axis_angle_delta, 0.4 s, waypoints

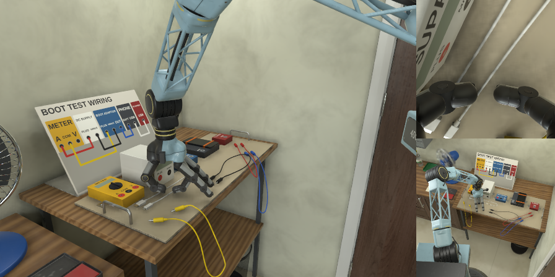R 762 -118 20, -2 -1 -100, -98 -20 2, 17, tips 0 -21 158, 30 125 157, 0 19 160, -30 125 157. Base. Camera 449 605 452, 24 -92 -32, -97 -26 0

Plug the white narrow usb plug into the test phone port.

position: 0.0 0.0 -1.0; rotation: -0.20 0.49 0.85 0.2; gripper: 1.8; thumb: 0.0 0.0 0.1; index: 0.0 0.0 0.0; middle: 0.0 -0.1 0.0; ring: 0.0 0.0 0.0
base: 0.0 0.0 0.0
